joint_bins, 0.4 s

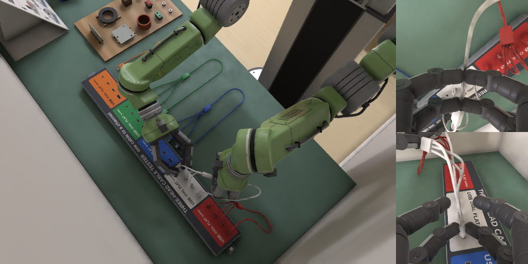R joints 12 -1 50 33 95 -94 25, 600 -78 75, 32 85 -42, 93 -37 -2, 25, tips 18 -20 147, 18 21 147, -18 10 147, -18 -10 147. L joints -16 11 51 50 135 135 -1, 573 32 127, 6 -11 -99, 85 52 0, 0, tips 18 8 131, 18 -5 132, -18 -7 132, -18 6 132. Torso joints 724. Base. Camera 802 66 980, -32 -17 -93, -61 79 6

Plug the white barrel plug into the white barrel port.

128 130 126 127 128 129 127 52 128 128 128 128 128 128 128 128 128 128 128 128 128 128 128 128 128 128 128 0 128 128 128 128 128 128 128 128 128 128 128 128 128 128 128 128
